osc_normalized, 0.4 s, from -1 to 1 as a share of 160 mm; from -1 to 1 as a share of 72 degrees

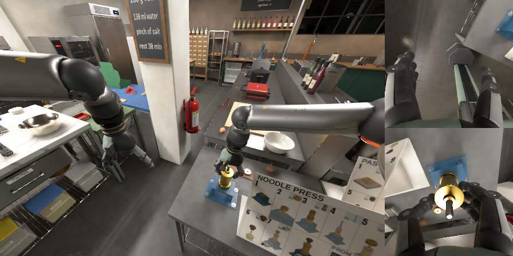R 518 -126 192, 0 1 -100, 49 87 1, 52, tips 0 -35 145, 23 28 146, 0 35 147, -23 28 146. L 415 252 345, 0 0 -100, 0 -100 0, 126, tips 0 76 145, 23 -74 147, 0 -74 147, -23 -74 147. Base. Camera 142 8 716, 80 7 -59, 8 -100 0

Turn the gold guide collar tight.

[0.004, 0.001, 0.003, -0.003, 0.011, -0.615, 0.42, 0.000, 0.000, 0.000, 0.000, 0.000, 0.000, 0.000, 0.000, 0.000, 0.000, 0.000, 0.000, -0.001, 0.002, 0.000, 0.000, 0.000, 0.000, -1.00, 0.000, 0.000, 0.000, 0.000, 0.000, 0.000, 0.000, 0.000, 0.000, 0.000, 0.000, 0.000, 0.000, 0.000, 0.000]
